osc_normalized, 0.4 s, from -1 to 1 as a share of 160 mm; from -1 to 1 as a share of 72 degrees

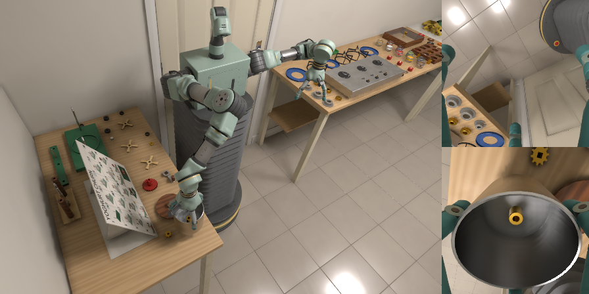R 473 -364 116, 0 0 -100, -99 16 0, 113, tips 0 -63 147, 56 33 147, -56 33 147. L 241 442 286, 1 0 -100, 0 -100 0, 142, tips 0 82 147, 71 -41 147, -71 -41 147. Base. Camera 974 -607 1113, -55 40 -73, 52 85 7

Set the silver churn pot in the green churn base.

[-0.442, -0.199, 0.291, 0.000, 0.006, -0.294, -0.38, 0.000, 0.000, 0.000, 0.000, 0.000, 0.000, 0.000, 0.000, 0.000, -0.002, 0.000, 0.000, 0.000, 0.000, 0.000, -1.00, 0.000, 0.000, 0.000, 0.000, 0.000, 0.000, 0.000, 0.000, 0.000, 0.000, 0.000, 0.000]
